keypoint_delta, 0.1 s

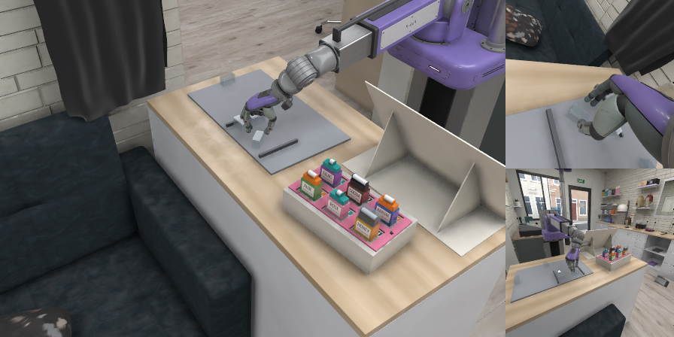R 23 923 1243, 0 100 0, -96 0 28, 37, tips 15 22 122, 24 73 123, 6 74 123, -9 32 78, -18 32 70. Base. Camera 1869, 1 65 76, 100 -1 0

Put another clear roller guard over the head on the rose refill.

R500522500501500499500500498t500501500i500500500m500500500r500499499l501501500 B500500500
